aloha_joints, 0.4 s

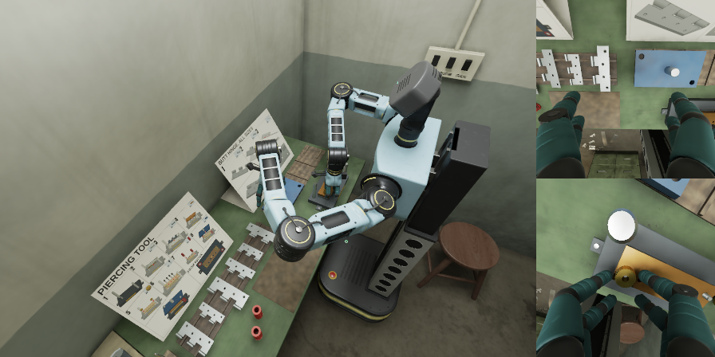R joints 93 12 -105 126 -96 77 -1, 256 14 70, 0 0 -100, 42 -91 0, 32, tips 19 -24 131, 19 24 131, -19 20 130, -19 -20 130. L joints 112 61 -99 114 -76 95 -37, 424 237 221, 0 0 -100, 0 -100 0, 112, tips 19 66 131, 19 -66 131, -19 -66 131, -19 66 131. Torso joints 648. Base. Camera 84 742 1002, 37 -54 -75, -87 -49 -8
[1.954, 1.061, -1.734, 1.997, -1.332, 1.652, -0.641, 1.00, 0.019, 0.066, 0.131, 0.019, -0.066, 0.131, -0.019, -0.066, 0.131, -0.019, 0.066, 0.131, 1.628, 0.218, -1.834, 2.190, -1.676, 1.339, -0.024, 0.29, 0.019, -0.024, 0.131, 0.019, 0.024, 0.131, -0.019, 0.020, 0.130, -0.019, -0.020, 0.130, 0.648, 0.000, 0.000, 0.000]

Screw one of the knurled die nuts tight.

[1.953, 1.062, -1.734, 1.998, -1.333, 1.651, -0.641, 1.00, 0.019, 0.066, 0.131, 0.019, -0.066, 0.131, -0.019, -0.066, 0.131, -0.019, 0.066, 0.131, 1.667, 0.265, -1.863, 2.183, -1.651, 1.302, -1.151, 0.22, 0.019, -0.019, 0.131, 0.019, 0.017, 0.131, -0.019, 0.017, 0.131, -0.019, -0.016, 0.131, 0.649, 0.000, 0.000, 0.000]
